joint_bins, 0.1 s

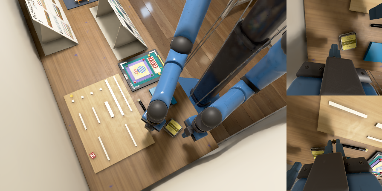R joints -42 32 66 0 -97 15, 484 152 58, 1 1 -100, 46 -89 -1, 15. L joints 11 -16 129 3 -101 -13, 363 260 77, 21 -1 -98, -4 -100 0, 0. Torso joints 720. Base. Camera 686 328 1022, -23 -32 -92, -89 45 6

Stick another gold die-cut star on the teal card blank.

130 115 149 128 120 131 26 128 128 128 128 128 128 1 128 128 128 128
